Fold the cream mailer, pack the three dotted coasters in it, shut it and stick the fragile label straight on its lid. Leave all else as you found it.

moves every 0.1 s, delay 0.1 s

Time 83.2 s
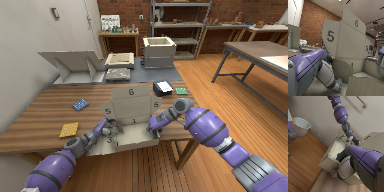C542 R519632328498600509401500486008t515535624i524556624m506560624r490543554e582589269 L467634341581552528500548412026t516480620i515423625m506456574r490459566e420596239 E496542

L501506499499500500500
R502509501497500499500 L500503497493498498500
R502506502497499499500 L498500495487497497500
R502503502497498499500t501506498i499498500 L496496494485496496500
R501500503497498499500 L493494494484495495500
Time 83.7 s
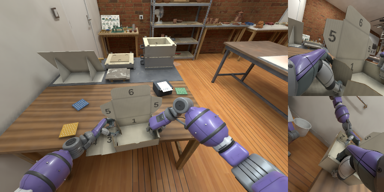C542 R520631328499600508401500484008t515536624i524557625m506560624r490543555e581588270 L467633338582552524506533406035t511489621i515423625m506456574r490459566e413592237 E496542

Ri499496499m500499500 L485493495485495496500t498503500
Rt500504499 L475492495486495497500t504495502
L469492494486495497500t506491503
L469493493487495499500
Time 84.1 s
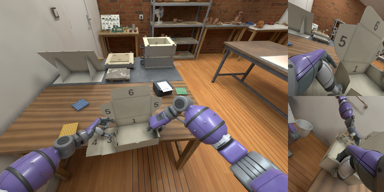C542 R520631328499600507401500483007t515536624i523557625m506560624r490542556e581588270 L457630335583553519515511402035t512489623i515423625m506456574r490459566e400581238 E496542

L481495487491497504500
R500501500500500500500t501505499 L496497479494500509500
L503498477495500510500
L503497480496500509500
